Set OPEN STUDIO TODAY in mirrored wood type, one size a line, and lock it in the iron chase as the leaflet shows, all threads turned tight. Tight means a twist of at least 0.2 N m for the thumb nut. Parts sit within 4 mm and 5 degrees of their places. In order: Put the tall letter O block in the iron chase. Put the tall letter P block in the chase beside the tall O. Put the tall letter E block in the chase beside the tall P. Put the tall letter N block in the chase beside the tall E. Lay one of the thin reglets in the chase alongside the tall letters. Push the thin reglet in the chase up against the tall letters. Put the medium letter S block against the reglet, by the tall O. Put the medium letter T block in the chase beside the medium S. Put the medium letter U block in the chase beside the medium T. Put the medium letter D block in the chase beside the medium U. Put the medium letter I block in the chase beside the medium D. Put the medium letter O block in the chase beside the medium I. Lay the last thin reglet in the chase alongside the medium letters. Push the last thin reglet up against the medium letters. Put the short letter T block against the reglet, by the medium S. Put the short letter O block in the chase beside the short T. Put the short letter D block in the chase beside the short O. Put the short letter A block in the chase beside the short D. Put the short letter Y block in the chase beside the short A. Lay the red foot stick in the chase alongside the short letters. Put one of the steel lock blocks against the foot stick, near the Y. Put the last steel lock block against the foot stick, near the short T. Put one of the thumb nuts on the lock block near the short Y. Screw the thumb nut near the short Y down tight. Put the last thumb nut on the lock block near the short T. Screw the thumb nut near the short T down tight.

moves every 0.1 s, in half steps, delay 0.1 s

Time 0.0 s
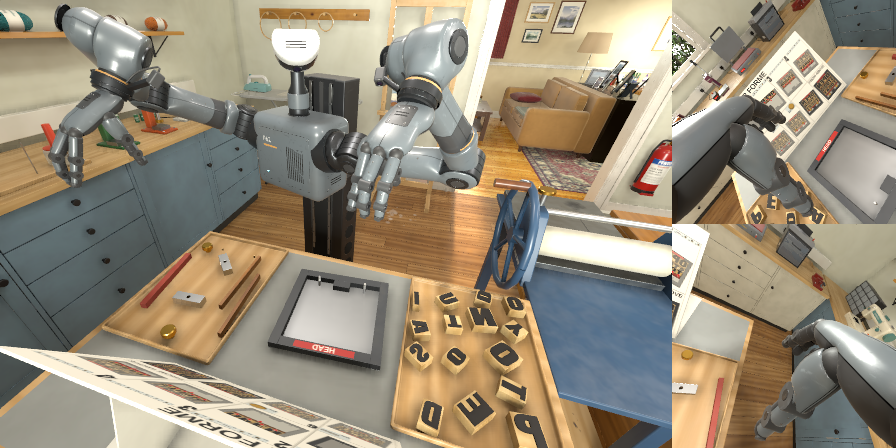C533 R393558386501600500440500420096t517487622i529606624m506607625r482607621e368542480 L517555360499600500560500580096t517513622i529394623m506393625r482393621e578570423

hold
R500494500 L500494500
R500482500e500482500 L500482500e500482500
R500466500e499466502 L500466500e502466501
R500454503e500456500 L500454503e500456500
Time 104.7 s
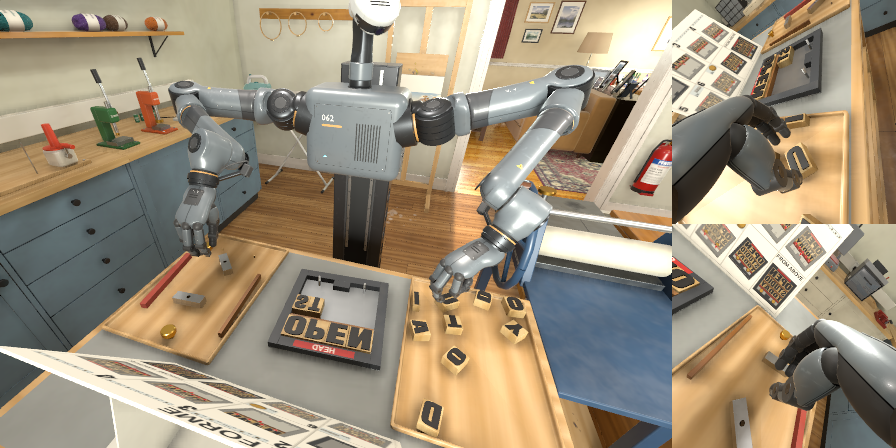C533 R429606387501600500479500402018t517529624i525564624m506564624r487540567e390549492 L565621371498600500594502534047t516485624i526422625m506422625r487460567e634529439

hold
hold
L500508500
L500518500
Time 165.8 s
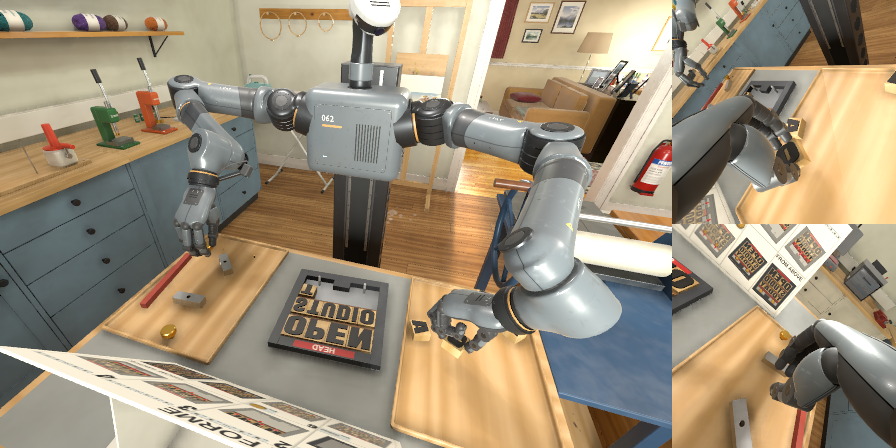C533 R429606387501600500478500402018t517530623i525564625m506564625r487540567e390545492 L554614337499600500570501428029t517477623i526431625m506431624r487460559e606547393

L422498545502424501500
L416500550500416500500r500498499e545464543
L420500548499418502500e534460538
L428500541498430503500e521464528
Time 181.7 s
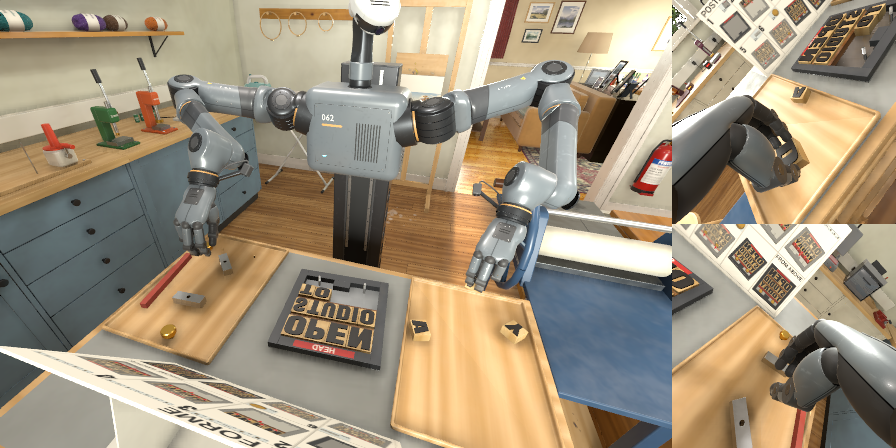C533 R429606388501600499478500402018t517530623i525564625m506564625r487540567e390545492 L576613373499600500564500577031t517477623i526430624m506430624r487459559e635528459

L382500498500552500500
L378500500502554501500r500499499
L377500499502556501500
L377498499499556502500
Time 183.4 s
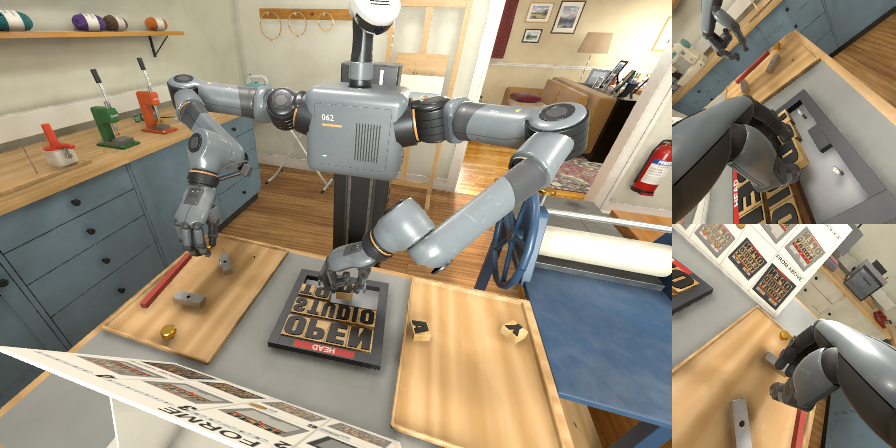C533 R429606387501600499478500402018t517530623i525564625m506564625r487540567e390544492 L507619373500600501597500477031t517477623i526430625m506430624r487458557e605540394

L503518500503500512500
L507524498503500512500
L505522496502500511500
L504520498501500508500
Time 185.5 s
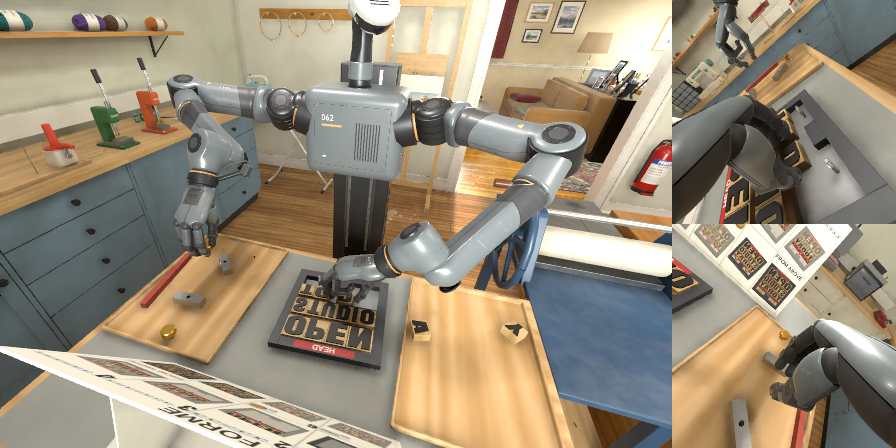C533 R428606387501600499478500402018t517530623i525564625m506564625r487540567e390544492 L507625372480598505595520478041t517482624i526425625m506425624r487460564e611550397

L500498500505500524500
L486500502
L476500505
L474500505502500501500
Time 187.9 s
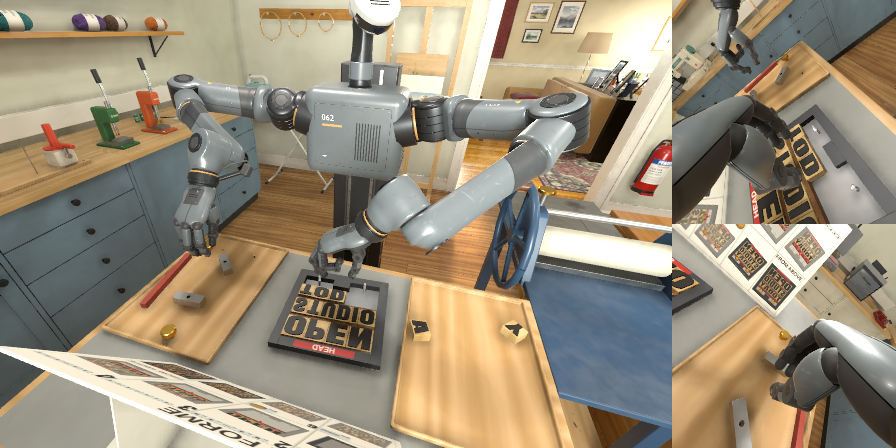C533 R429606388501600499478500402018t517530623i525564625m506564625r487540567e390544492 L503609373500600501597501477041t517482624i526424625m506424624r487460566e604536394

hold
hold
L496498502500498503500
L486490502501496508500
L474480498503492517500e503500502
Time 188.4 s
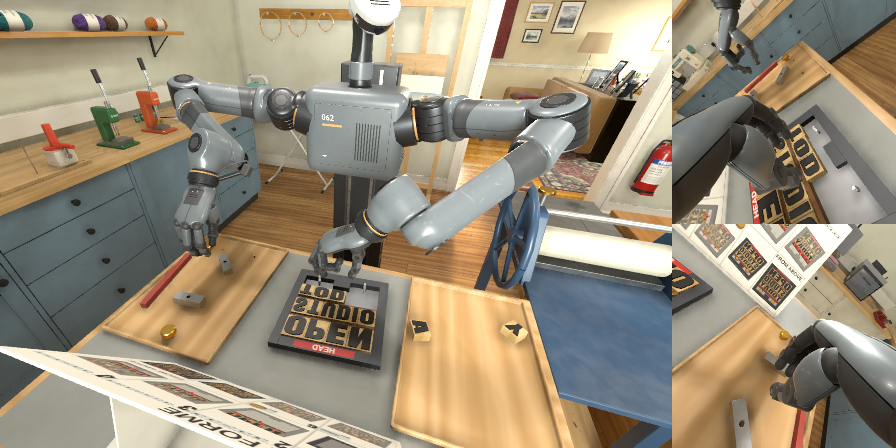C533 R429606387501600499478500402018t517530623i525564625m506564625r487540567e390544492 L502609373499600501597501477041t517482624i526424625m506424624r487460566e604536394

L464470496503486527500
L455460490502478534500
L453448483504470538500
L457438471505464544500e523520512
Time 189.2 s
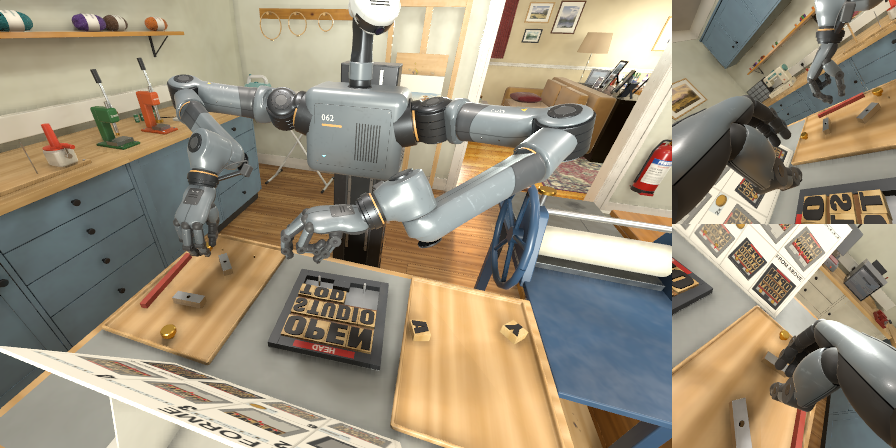C533 R428606387501600499478500402018t517530623i525564625m506564625r487540567e390545492 L486590365455590497588544514041t517482624i526424625m506424624r487460566e611542397

L550474415515428521500e529524524
L569492419518428513500e533524526
L588518431522428501500e534520528
L603538447526430492500e527514527
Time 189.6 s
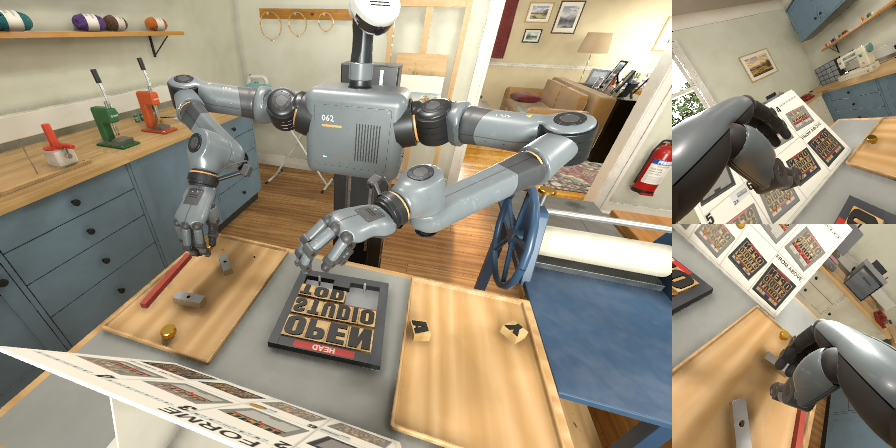C533 R429606387501600499478500402018t517530623i525564625m506564625r487540567e390545492 L495582345445581478556555562041t517482624i526424625m506424624r487460566e618546403

L611556470527436483500e529512529
L613564491529444477500e524508528
L609566511532452474500e523506527
L601562527531458471500e518502523
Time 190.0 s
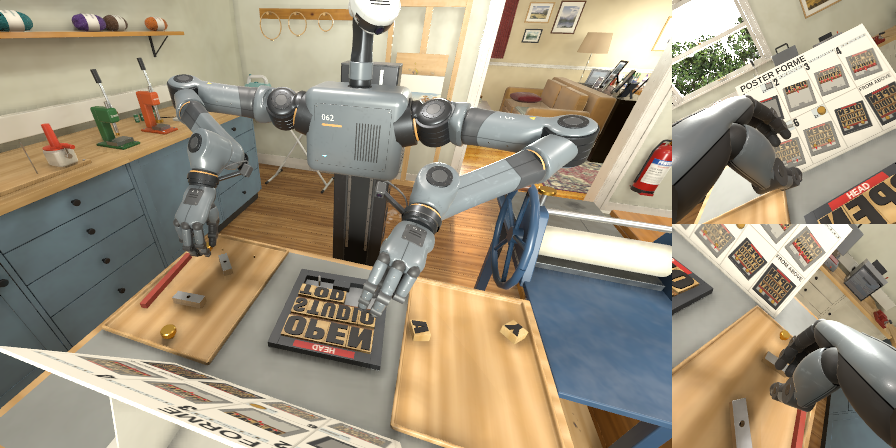C533 R429606387501600500478500402018t517530623i525564625m506564625r487540567e390544492 L518593337466590475524535591041t517482624i526424625m506424624r487460566e624549409

L592558538530466470500e511502518
L578548542529474471500e511500515
L562536541525480476500e509500512
L547526534519486481500e504502508
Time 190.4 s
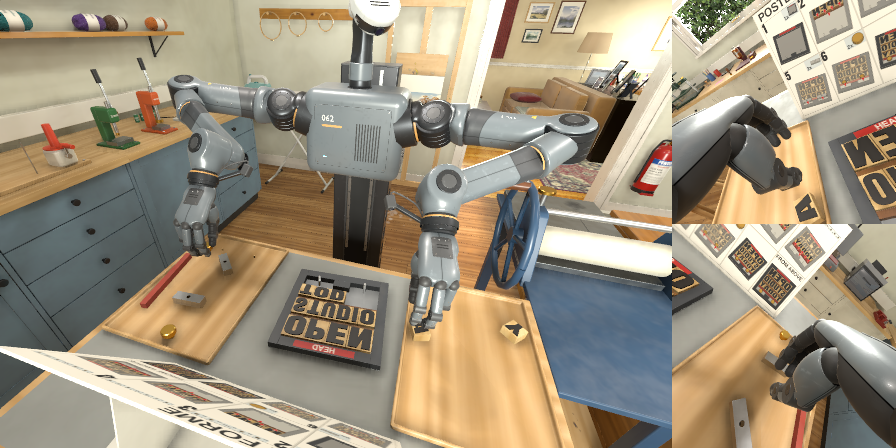C533 R429606387501600499478500402018t517530623i525564625m506564625r487540567e390545492 L539605345489599490504510599041t517482624i526424625m506424624r487460566e627549414

L532518524512490487500
L515508513508496493500
hold
L500500500501500498500
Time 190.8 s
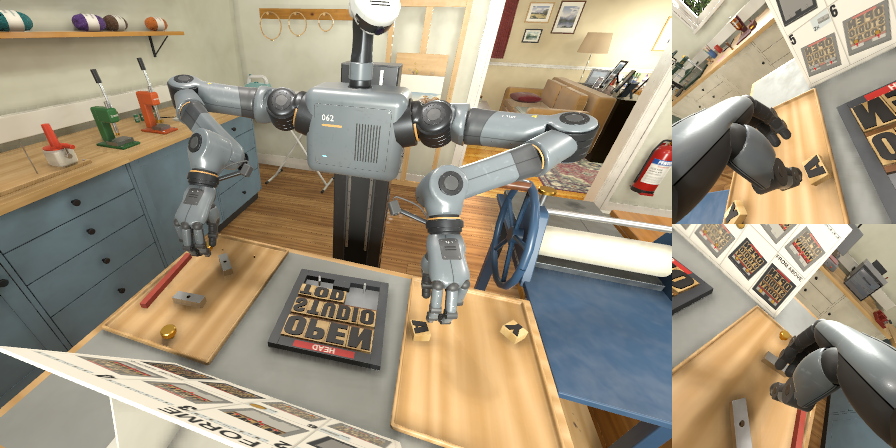C533 R429606387501600499478500402018t517530623i525564625m506564625r487540567e390545492 L546609351499600500497500600041t517482624i526424625m506424624r487460566e628548415

hold
hold
L499512502t500502500i500498500m500498500
L495526504
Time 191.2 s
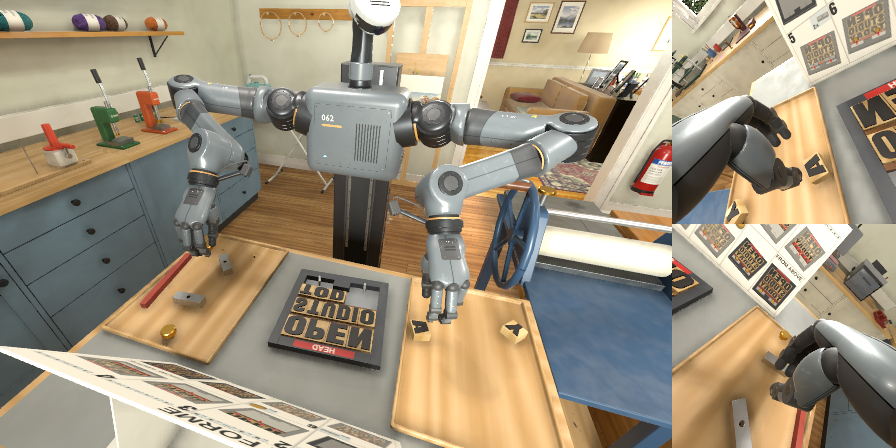C533 R429606387501600499478500402018t517530623i525564625m506564625r487540567e390545492 L546609351500600500497500600041t517482624i526424625m506424624r487460566e628549415

L494540505
L494550505502502501500
L496546505
L498532503
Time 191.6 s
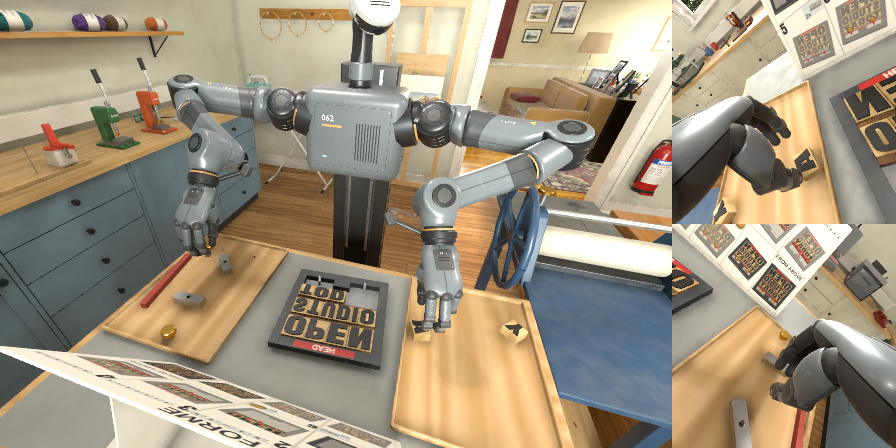C533 R428606387501600499478500402018t517530623i525564625m506564625r487540567e390545492 L545617352500600501498499600045t517484624i526423625m506422625r487460566e627553414

L499518502
hold
hold
hold
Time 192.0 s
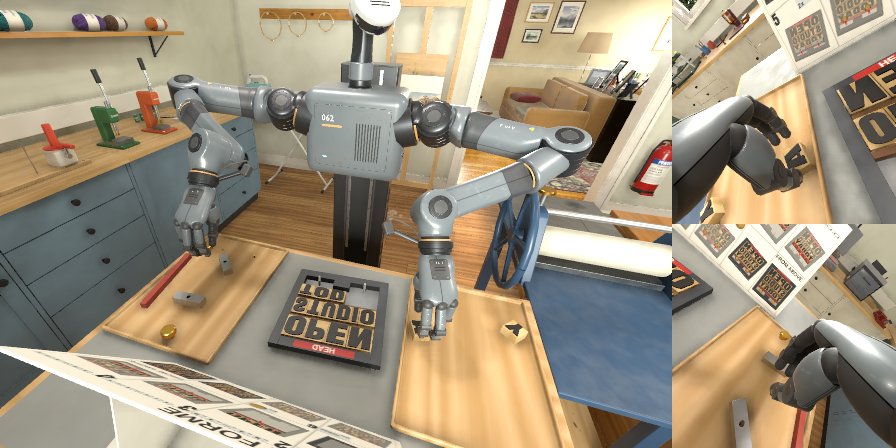C533 R428606387501600499478500402018t517530623i525564625m506564625r487540567e390545492 L545622352499600501498499600045t517484624i526423625m506422625r487460566e627556413

L500508500
L502518501
L502524501
L500522500
hold
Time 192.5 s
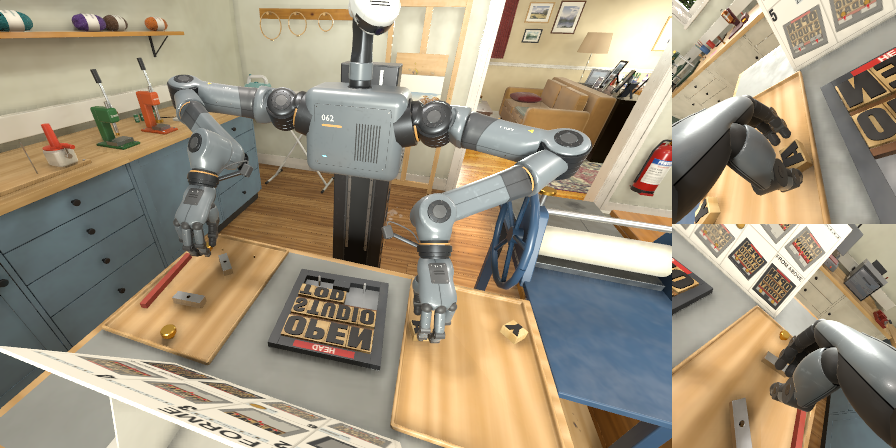C533 R429606387501600499478500402018t517530623i525564625m506564625r487540567e390545492 L545624352499600501498499600045t517484624i526423625m506422625r487460566e627558413

L500504500
hold
hold
Lt500497500i500503500m500503500
Lt500494500i500505500m500505500
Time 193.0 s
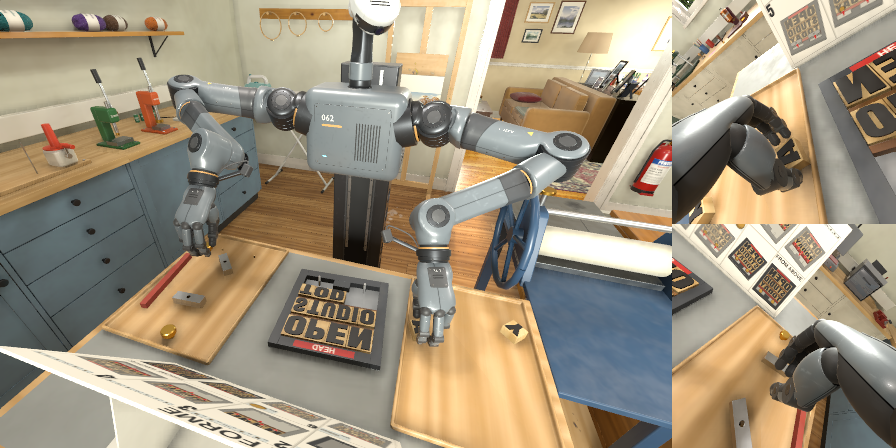C533 R429606387501600499478500402018t517530623i525564625m506564625r487540567e390545492 L545627352499600501498499600045t517484624i526423625m506423625r487460566e627559413

Li500505500m500505500
Lt500496500i500505500m500505500
Lt500501500i500502500m500502500
Lt500496499
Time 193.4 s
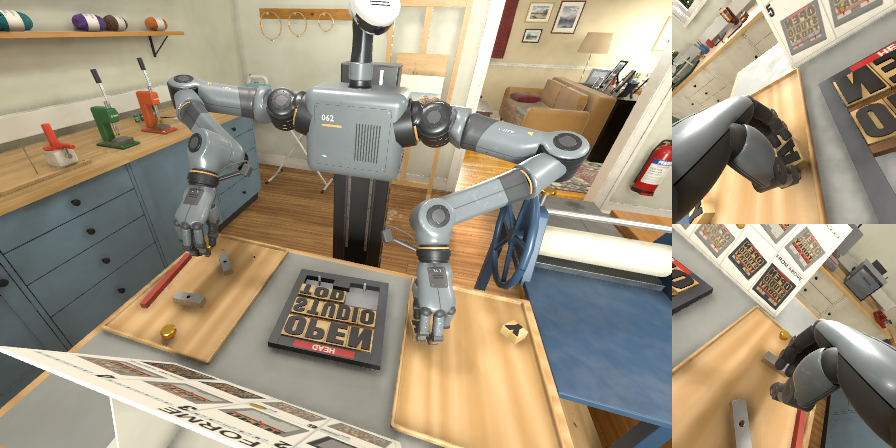C533 R429606387501600499478500402018t517530623i525564625m506564625r487540567e390545492 L545627352499600501498499600036t517480624i526428625m506428625r487460566e627559413

Lt501490498i500503499m500503499r500500498
Lt501486497i500505499m500505498r500500497
L500496500i500506499
L500484500t501487498i499507499m500506498r500500497
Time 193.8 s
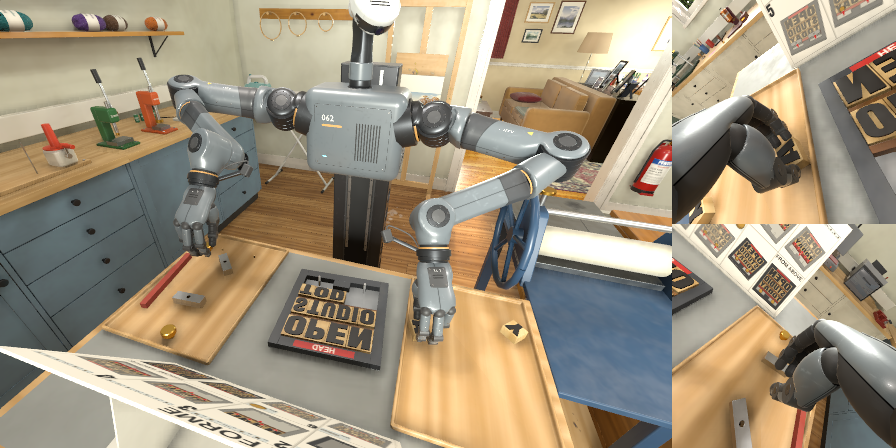C533 R429606387501600499478500402018t517530623i525564625m506564625r487540567e390545492 L545627352499600501498499600034t517478623i526428625m506428624r487460564e627559413

L499468502500502500500t501488498r500500497
L495452504500508500500
L491444506500516500500r500500497
L482460511500532500500
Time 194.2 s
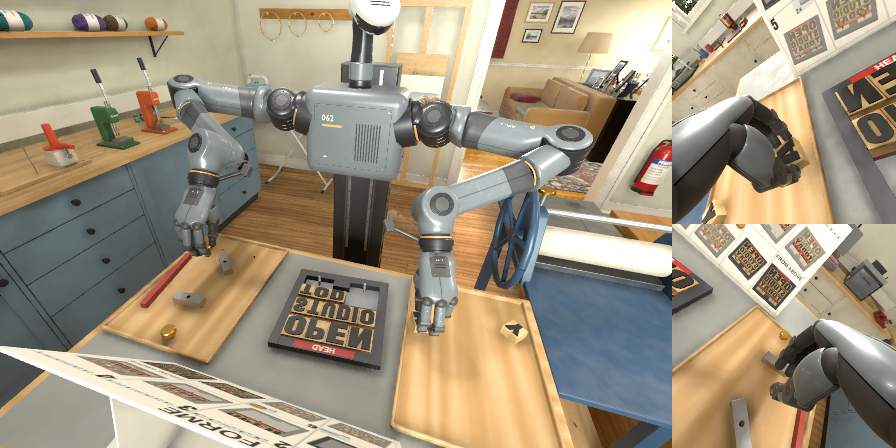C533 R429606387501600499478500402018t517530623i525564625m506564625r487540567e390545492 L544619353499600501502499600033t517478623i526428625m506428624r487460561e627555414

L473480517500548500500
L463494523500566500500r500499498
L457498528502580501500
L452498532502586501500
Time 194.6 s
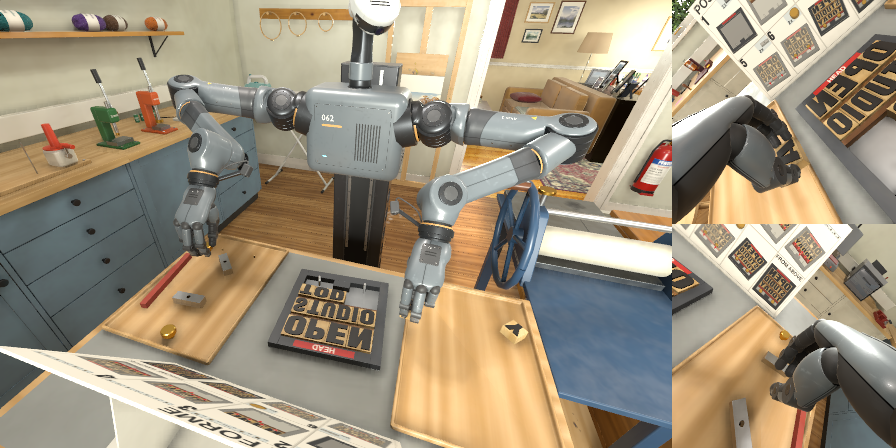C533 R429606387501600499478500402018t517530623i525564625m506564625r487540567e390545492 L537615357500600501542499591033t517478623i526428625m506428624r487459558e629550417

L449498532499588502500r500499499
L450498530499588502500e487488481
L450500530502590501500e479496467
L450500530502588501500
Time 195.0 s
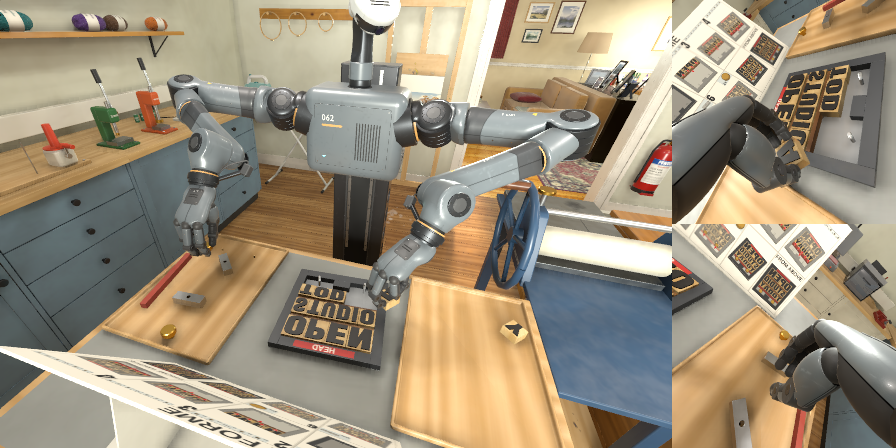C533 R429606388501600499478500402018t517530623i525564625m506564625r487540567e390545492 L527615363500600500588500547033t517478623i526428625m506428624r487458557e628547415

L451500529502584501500
L458504526500572500500
L466510522500558500500
L479520515500538500500
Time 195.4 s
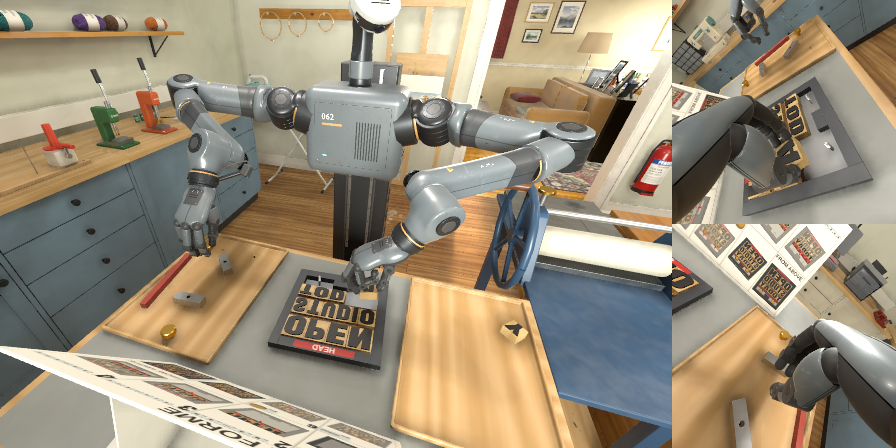C533 R428606387501600499478500402018t517530623i525564625m506564625r487540567e390544491 L517615369499600500600501491033t517478623i526428625m506428624r487458557e621551406

L490526507502520501500
L498520503
L499508502
hold
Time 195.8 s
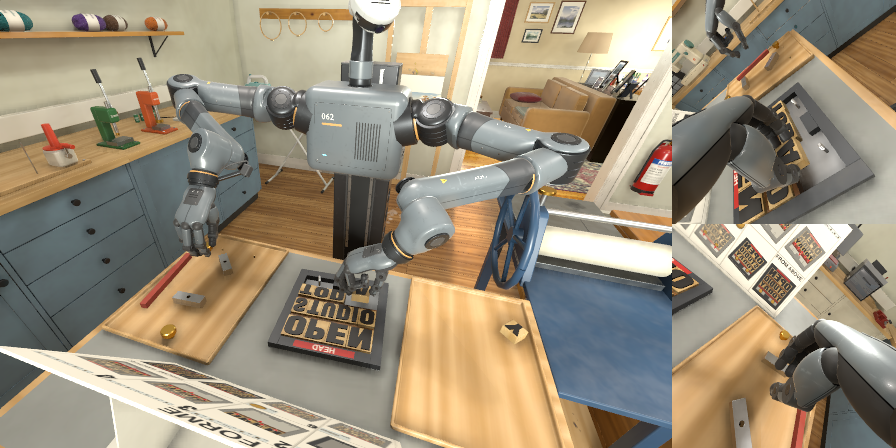C533 R429606387501600499478500402018t517530623i525564625m506564625r487540567e390544491 L515619371499600501597502478033t517478623i526428625m506428624r487458557e617556402

hold
L501508498
L504518498500500503500
L503522500502500504500
L501518498502500504500
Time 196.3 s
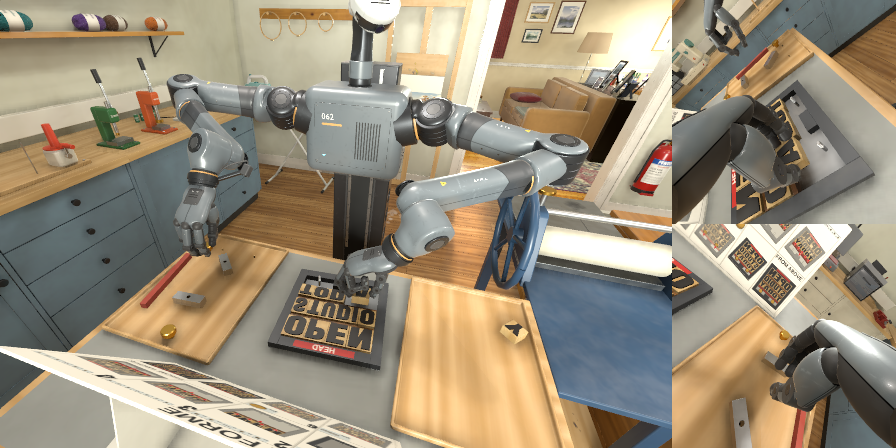C533 R428606387501600499478500402018t517530623i525564625m506564625r487540567e390544491 L515621371498600501597502478033t517478623i526428625m506428624r487458557e617557402

L501516498500500503500
L500514500
hold
hold
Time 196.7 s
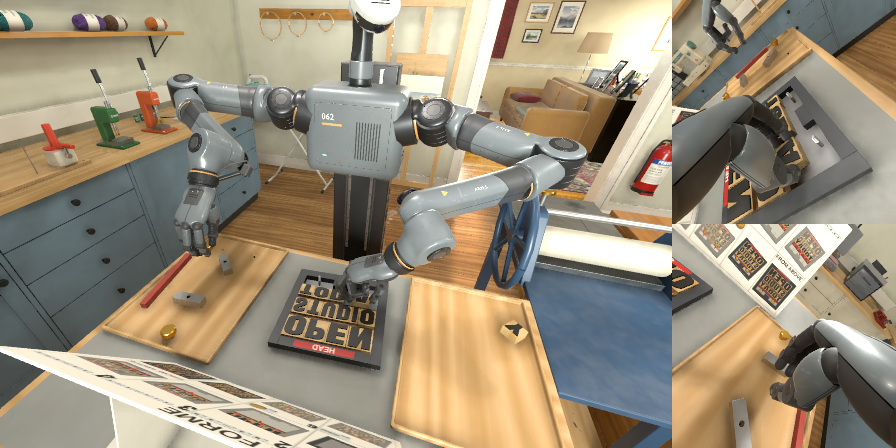C533 R429606387501600499478500402018t517530623i525564625m506564625r487540567e390544491 L516625370496600502597504478033t517478623i526428625m506428624r487458557e617559402

L500500500
hold
Lt500491499i500505499m500505499r500499500
Lt500497500i500502500m500502500
L500498500t500501500i500499500m500499500r500501500
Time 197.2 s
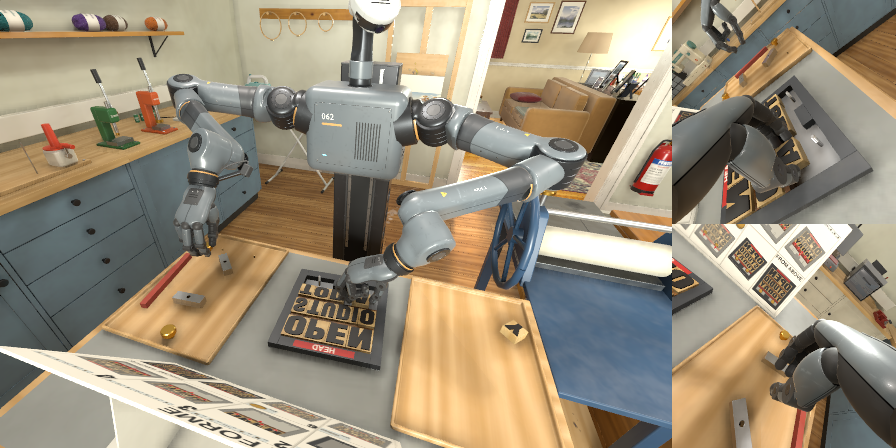C533 R429606387501600499478500402018t517530623i525564625m506564625r487540567e390544491 L516625370496600501597504478034t517478624i526428625m506428624r486458557e617559402

Li500498500m500498500r500501500
Lt500501500i500498500m500498500
Lt500502500i500497500m500498500
Lt500503500m500498500
Li500498500r500501503
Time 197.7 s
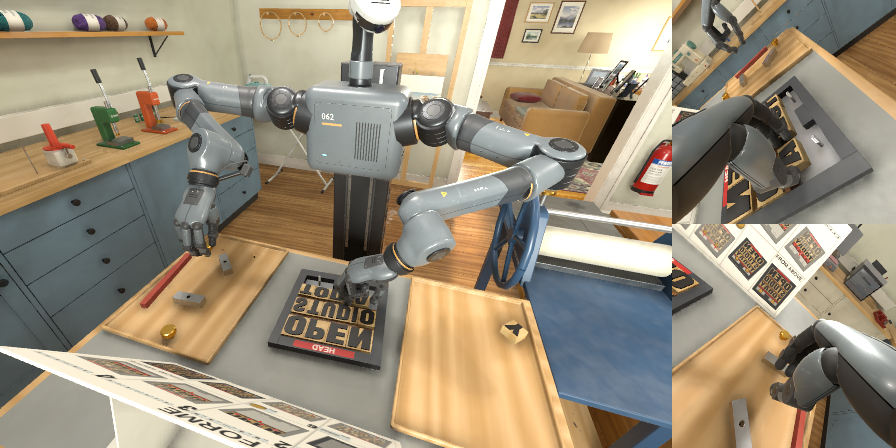C533 R429606387501600499478500402018t517530623i525564625m506564625r487540567e390544491 L515625370496600501597504478038t517480624i526425625m506425625r487458557e617559402

Lr500501505
Lr500502506
L500500500500500503500r500501506
L501498498502500511500r500500505
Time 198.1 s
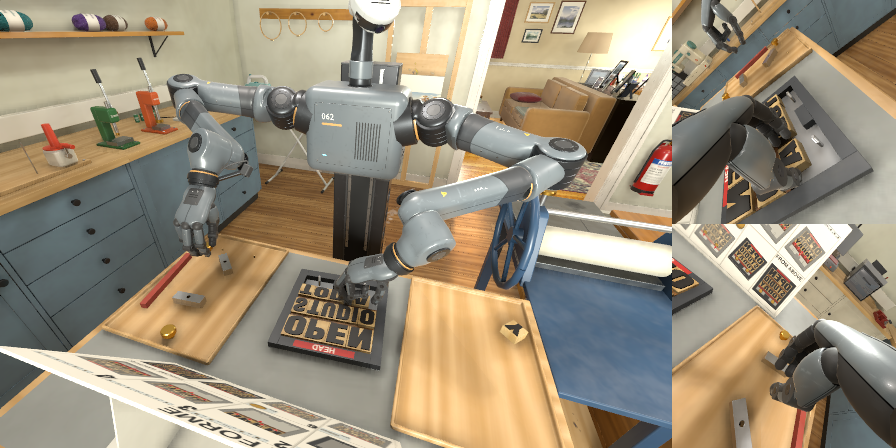C533 R429606387501600499478500402018t517530623i525564625m506564625r487540567e390544491 L516625370496600501597504478042t517483624i526424625m506424625r487460561e617559402

L504494498503500520500
L506494499505500524500
L503496500506500522500
L492498501503500512500
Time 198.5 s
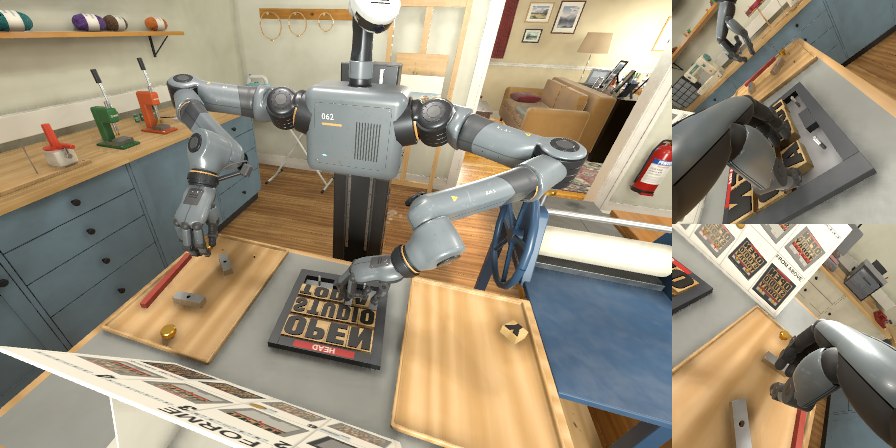C533 R428606387501600499478500402018t517530623i525564625m506564625r487540567e390544491 L515624370486599503597514478042t517483624i526424625m506424625r487460566e620560405

L479498505
L475500507
L479498505e493498490
L489492505
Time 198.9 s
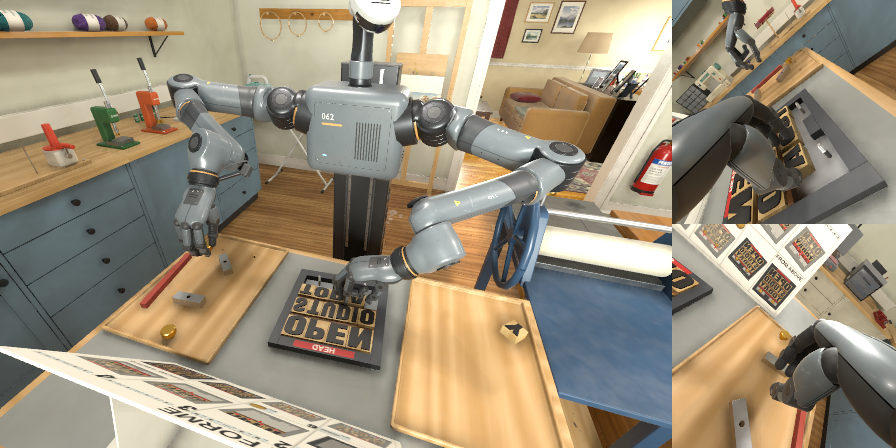C533 R428606387501600499478500402018t517530623i525564625m506564625r487540567e390544491 L512624371478597505595522479042t517483624i526424625m506424625r487460566e619562405

L499484502500500497500
L500478500497500488500
L500476500495500479500
L497476500495500474500
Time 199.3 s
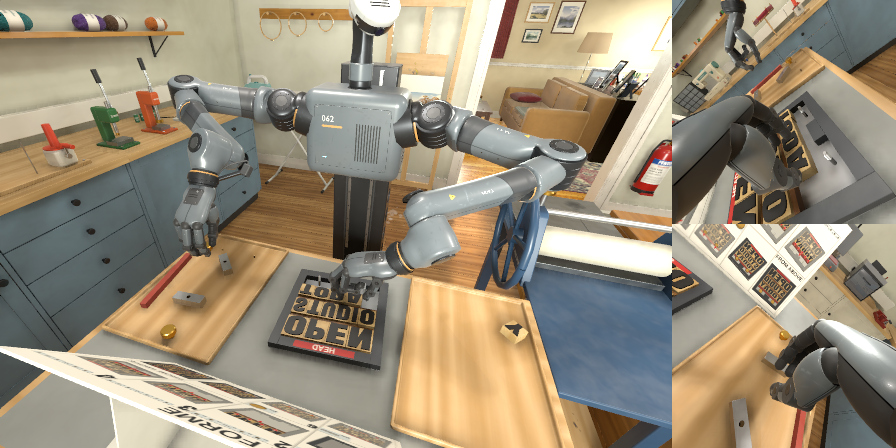C533 R429606387500600499478500402018t517530623i525564625m506564625r487540567e390545492 L511621371482598504596518478042t517483624i526424625m506424625r487460566e618559403

L494478501495500474500
L497486500495500484500
hold
hold
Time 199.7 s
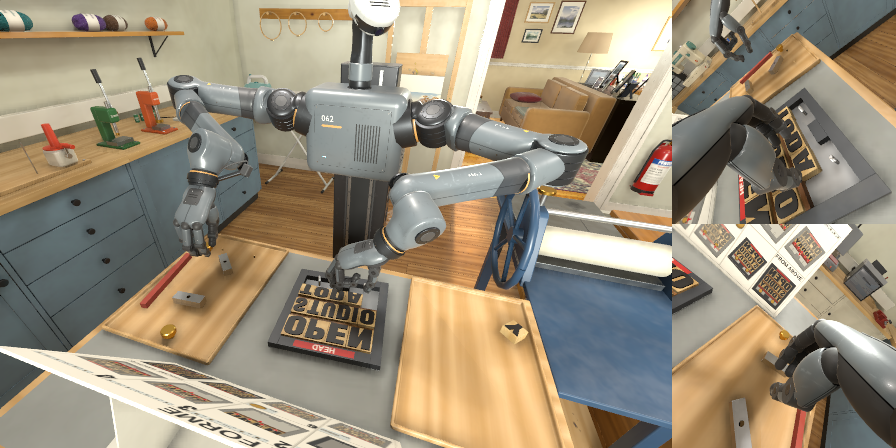C533 R428606387501600499478500402018t517530623i525564625m506564625r487540567e390545492 L511617371498600501597502478042t517483624i526424625m506424625r487460566e615556400

hold
hold
R500492500e500490500 L498492499e498488499
R500476500e500476500 L500476500e498474499
